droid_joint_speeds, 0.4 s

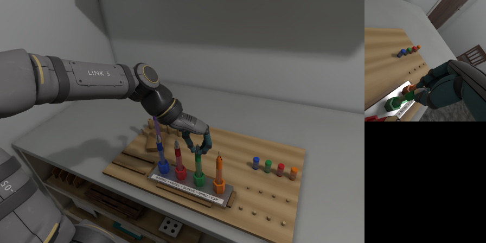R joints 76 -25 81 123 -14 55 88, 399 -22 956, 0 0 -100, 26 -97 0, 4, tips 12 32 104, 20 50 106, 5 48 105. Torso joints 492. Base. Camera 23 -215 1354, 69 42 -59, 46 -89 -9

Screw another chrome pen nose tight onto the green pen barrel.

[0.99, -0.48, 0.61, -0.63, 0.61, 0.88, 0.67, 1.00, 0.000, 0.000, 0.000, 0.000, 0.000, 0.000, 0.000, 0.000, 0.000, 0.000, 0.000, 0.000, 0.000]
